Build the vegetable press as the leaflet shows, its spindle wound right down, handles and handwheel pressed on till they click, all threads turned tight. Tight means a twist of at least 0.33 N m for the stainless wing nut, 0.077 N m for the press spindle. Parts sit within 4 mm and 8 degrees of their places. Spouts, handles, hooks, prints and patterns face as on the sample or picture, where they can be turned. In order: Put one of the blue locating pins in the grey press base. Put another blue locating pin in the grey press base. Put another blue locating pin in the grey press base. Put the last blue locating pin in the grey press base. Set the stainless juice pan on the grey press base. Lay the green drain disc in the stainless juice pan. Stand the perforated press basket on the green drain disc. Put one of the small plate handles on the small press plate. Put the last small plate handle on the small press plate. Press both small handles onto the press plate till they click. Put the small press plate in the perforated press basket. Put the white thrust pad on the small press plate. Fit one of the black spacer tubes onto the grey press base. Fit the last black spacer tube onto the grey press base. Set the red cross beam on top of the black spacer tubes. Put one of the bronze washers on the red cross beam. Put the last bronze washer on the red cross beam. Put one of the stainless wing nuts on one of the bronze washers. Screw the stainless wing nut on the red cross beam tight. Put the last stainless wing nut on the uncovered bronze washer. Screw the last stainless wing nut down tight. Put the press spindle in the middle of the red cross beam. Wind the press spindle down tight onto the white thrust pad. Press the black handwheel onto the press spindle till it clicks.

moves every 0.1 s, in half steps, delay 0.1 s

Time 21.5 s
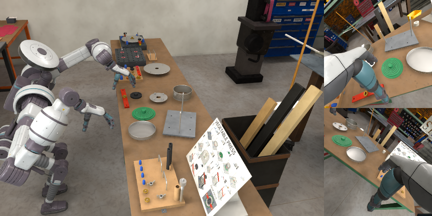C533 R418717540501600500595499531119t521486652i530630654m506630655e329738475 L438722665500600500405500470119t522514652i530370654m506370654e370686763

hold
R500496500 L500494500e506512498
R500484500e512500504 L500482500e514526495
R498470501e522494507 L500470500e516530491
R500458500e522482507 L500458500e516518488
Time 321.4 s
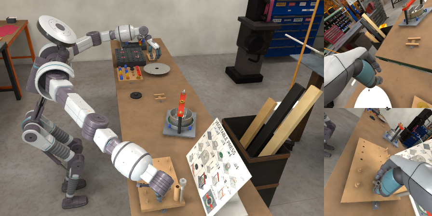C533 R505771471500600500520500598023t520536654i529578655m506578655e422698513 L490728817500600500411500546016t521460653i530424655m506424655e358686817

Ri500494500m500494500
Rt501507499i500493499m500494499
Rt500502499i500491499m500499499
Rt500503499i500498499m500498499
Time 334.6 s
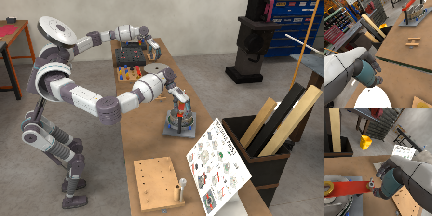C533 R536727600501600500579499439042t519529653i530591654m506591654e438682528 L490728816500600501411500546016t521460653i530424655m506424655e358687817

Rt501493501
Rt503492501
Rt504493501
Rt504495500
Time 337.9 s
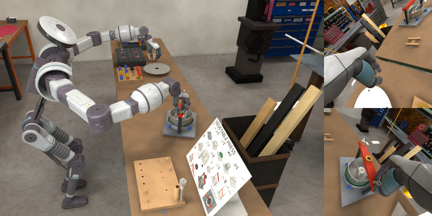C533 R535729606500600500576500565019t522538653i530577655m506578655e428687517 L490728816500600501411499546016t521460653i530424655m506424655e358687817

Rt500504500i500494500m500494500
Rt499500500i500494500m500499500
Rt500501500i500497500m500498499
Rt501510497i500494497m500495497
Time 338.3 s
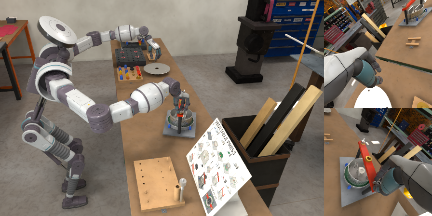C533 R535728606500600500576500565013t521539654i530572656m506574656e428687517 L490728817500600501411499546016t521460653i530424655m506424655e358687817

Rt502519494i499489495m500492497
Rt503525491i499485494m501491496
R500500500500504500500m501491496e499490498
R500500500500530500500t502523492
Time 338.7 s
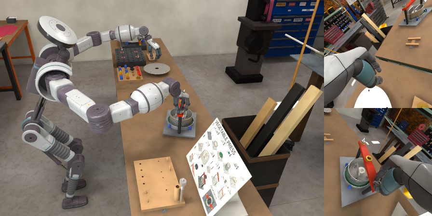C533 R535729606500600500576500565010t522542653i529570654m506573655e428687517 L490728817500600501411499546016t521460653i530424655m506424655e358687817

R501500502500560500500
R503500500500576500500m500490496
R503500500500578500500
R503500500499578498500
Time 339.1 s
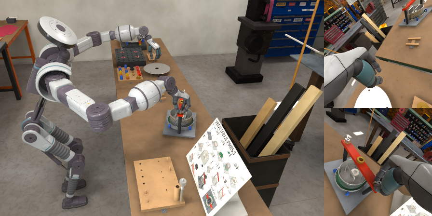C533 R535729606500600501596500528010t520542653i529569654m506574655e428685517 L490728817500600501411499546016t521460653i530424655m506424655e358687817

R503500500497578500500e531490530
R503500500498578501500
R503500498498578501500t506523492i500488495m501487495
R502500496498580501500e548490554
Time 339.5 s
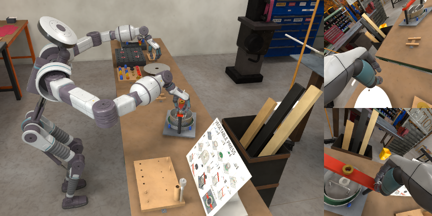C533 R536729607500600501597500474010t518542653i529567654m506577656e434684523 L490728817500600501411499546016t521460653i530424655m506424655e358687817

R499500496498574501500t509524492i500491496
R498500497498548501500
Ri499495498m499485494
Rt512525492
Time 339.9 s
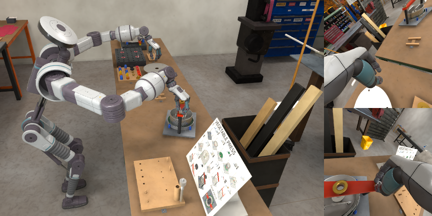C533 R537729606501600501578499438010t516541653i530564653m507578656e442683532 L490729817499600500411499546016t521460653i530424655m506424655e358687817

hold
R495500496501510502500
R497502495501546502500
R498502497500578503500e547498567
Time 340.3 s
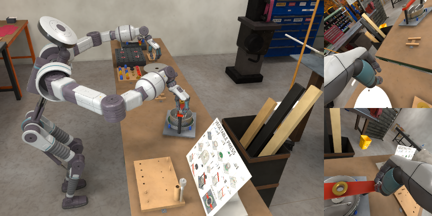C533 R537729606501600501575499434010t517541653i529565653m506578656e443683533 L490728817500600501411499546016t521460653i530424655m506424655e358687817

R496502498500564503500t513525492
hold
R493500497
hold
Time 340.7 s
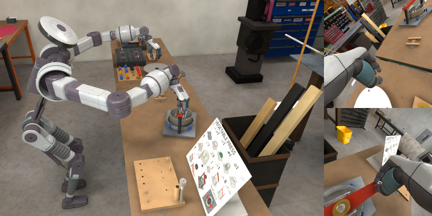C533 R538729606501600500549500413010t516542653i529565653m506579656e448683542 L490729817499600500411499546016t521460653i530424655m506424655e359687817

R493502497501506502500t515525492i500495498
R494502499501516502500
R496502498504528502500e510488517
R496502498506534501500e512478521
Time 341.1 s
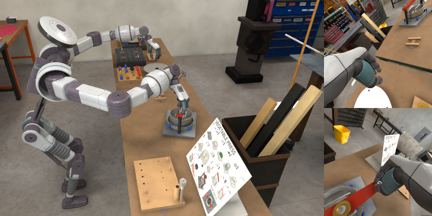C533 R538729606501600500544500410010t516542653i530565653m506580656e449683543 L490728817500600501411499546016t521460653i530424655m506424655e358687817

R495502496507536500500t517525491m499483493e507470517
R495502496507536500500e507474517
R495502496507534500500t519526491i500498499m499482493e507472517
R493502497504524502500
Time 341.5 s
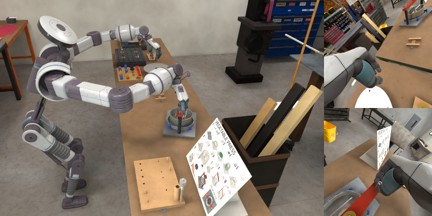C533 R538729605503600504525503403011t513541653i529563652m507581656e451677546 L490728817500600501411500546016t521460653i530424655m506424655e358686817

hold
R493502500504510502500
hold
Ri500501500m498481493
